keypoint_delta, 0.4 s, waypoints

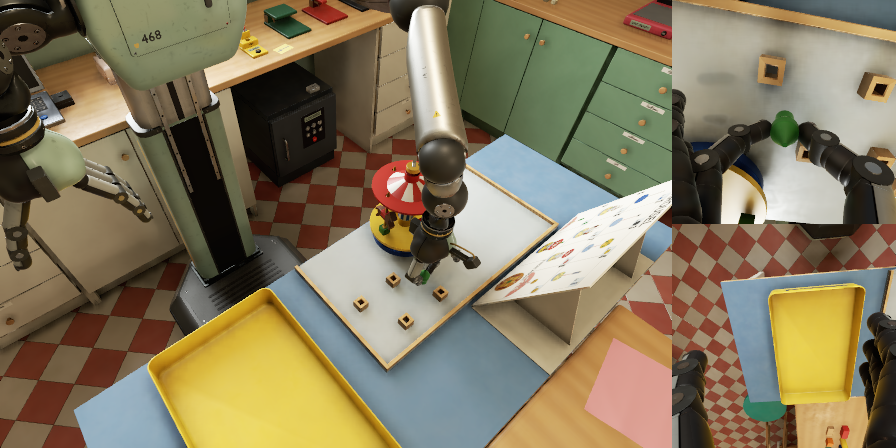R -338 415 355, 0 100 0, 78 0 62, 126, tips 0 -75 145, 23 74 147, 0 74 147, -23 74 147. L 176 744 504, 0 100 0, -72 0 -69, 19, tips 0 20 145, 23 -83 143, 0 -17 147, -23 -86 142. Base. Camera 811, -1 76 65, 100 2 0

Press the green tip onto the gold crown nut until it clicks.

R500500500t500500500i500500500m500500500r500500500 L510462508511499510490499490t500494498i500506502m500510497r500498498 B500500500
